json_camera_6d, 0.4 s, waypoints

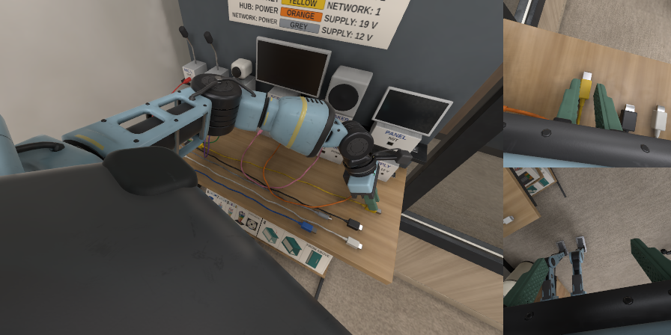R 417 169 131, 0 64 77, 71 54 -45, 110. L 328 93 546, 50 75 44, -49 66 -57, 20. Base. Head 44 50. Camera 515, 0 -64 -77
{"right": {"position": [0.417, 0.169, 0.131], "rotation": [0.699, -0.548, 0.459, 0.715, 0.536, -0.449], "gripper": 0.110}, "left": {"position": [0.328, 0.093, 0.546], "rotation": [0.715, -0.067, -0.696, -0.489, 0.663, -0.566], "gripper": 0.020}, "base": [0.000, 0.000, 0.000], "head": [0.774, 0.873]}

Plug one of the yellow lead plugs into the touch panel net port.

{"right": {"position": [0.418, 0.168, 0.131], "rotation": [0.699, -0.547, 0.459, 0.715, 0.536, -0.449], "gripper": 0.110}, "left": {"position": [0.328, 0.106, 0.561], "rotation": [0.712, -0.056, -0.700, -0.497, 0.665, -0.558], "gripper": 0.020}, "base": [0.000, 0.000, 0.000], "head": [0.772, 0.873]}
